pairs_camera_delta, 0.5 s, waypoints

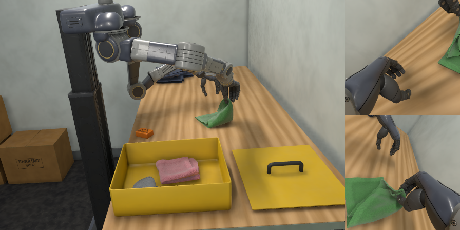R 259 -69 1507, 12 87 48, 37 -48 79, 2, tips 17 41 122, 22 58 125, 4 58 125, -13 53 122, -28 55 109. L 212 -121 1735, 19 91 36, -98 16 11, 46, tips 15 -17 124, 21 -77 125, 4 -77 126, -13 -78 121, -28 -80 110. Base. Camera 639, -8 -92 -38

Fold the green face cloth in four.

R: position x=+2 y=+6 z=-27 rotation rx=+2.8 ry=-8.5 rz=-4.8 grip=-2 thumb thumb_x=-1 thumb_y=+13 thumb_z=-5 index index_x=-1 index_y=-12 index_z=-4 middle middle_x=+1 middle_y=-4 middle_z=-2 ring ring_x=+0 ring_y=+0 ring_z=+0 little little_x=+0 little_y=+0 little_z=+0 | L: position x=+10 y=+24 z=-35 rotation rx=-0.4 ry=-6.7 rz=+0.1 grip=+1 thumb thumb_x=+0 thumb_y=+0 thumb_z=+0 index index_x=+0 index_y=+0 index_z=+0 middle middle_x=+0 middle_y=+0 middle_z=+0 ring ring_x=+0 ring_y=+0 ring_z=+0 little little_x=+0 little_y=+0 little_z=+0 | base forward=+0 left=+0 turn_left=+0.0
